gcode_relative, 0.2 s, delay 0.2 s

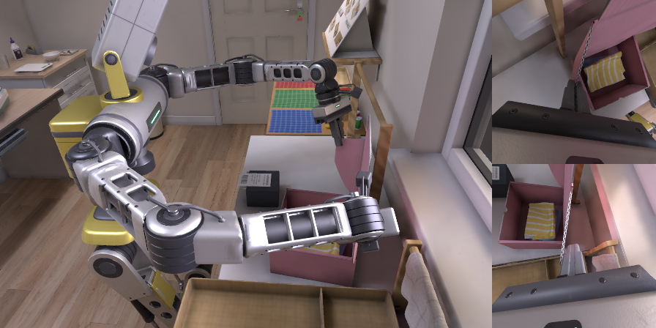R 605 -240 261, 27 61 -74, 95 -6 30, 0. L 603 122 273, 26 -27 -93, -73 -69 0, 2. Base. Camera 418 -803 810, -9 83 -55, 100 6 -6

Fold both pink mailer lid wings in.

T1 G91 G1 X-1.0 Y1.6 Z0.0 A0.2 B0.1 C0.2 S0.0
T2 G91 G1 X-0.4 Y-0.5 Z-0.3 A0.0 B0.2 C0.9 S3.2
